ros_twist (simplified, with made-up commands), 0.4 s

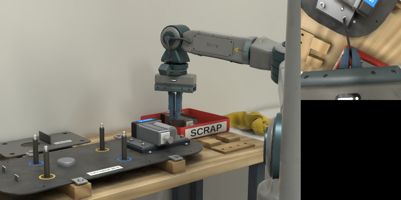R 667 -134 883, 2 0 -100, 75 66 1, 5. Camera -495 608 1192, 85 -49 -19, -50 -87 0

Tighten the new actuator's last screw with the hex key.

twist: {linear: {x: -0.068, y: -0.028, z: 0.001}, angular: {x: 0.00, y: 0.00, z: -1.07}}
gripper: {position: 0.000}
